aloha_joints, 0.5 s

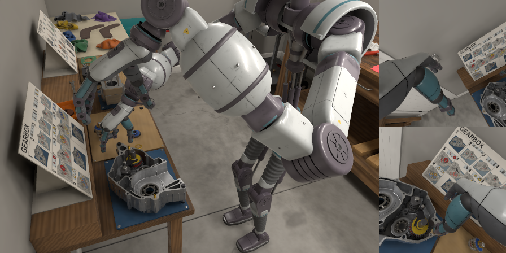R joints 58 29 -62 98 31 -71 46, 727 -9 151, 3 2 -100, 97 25 4, 60, tips 21 4 153, 21 115 155, 9 54 93. L joints 75 46 -36 101 54 -100 33, 729 302 521, 0 0 -100, -100 0 0, 119, tips 22 14 152, 30 -130 154, 6 -130 154. Torso joints 567. Base. Camera 773 870 895, -29 -74 -61, -94 35 3
[1.313, 0.795, -0.629, 1.754, 0.950, -1.741, 0.577, 1.00, 0.022, 0.014, 0.152, 0.030, -0.130, 0.154, 0.006, -0.130, 0.154, 1.018, 0.509, -1.089, 1.706, 0.535, -1.234, 0.801, 0.50, 0.021, 0.004, 0.153, 0.021, 0.115, 0.155, 0.009, 0.054, 0.093, 0.567, 0.000, 0.000, 0.000]

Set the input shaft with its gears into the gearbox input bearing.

[1.315, 0.795, -0.629, 1.756, 0.950, -1.743, 0.577, 1.00, 0.022, 0.014, 0.152, 0.030, -0.130, 0.154, 0.006, -0.130, 0.154, 0.989, 0.657, -1.030, 1.701, 0.570, -1.171, 0.794, 0.28, 0.024, 0.023, 0.135, 0.022, 0.097, 0.143, 0.009, 0.054, 0.093, 0.567, 0.000, 0.000, 0.000]
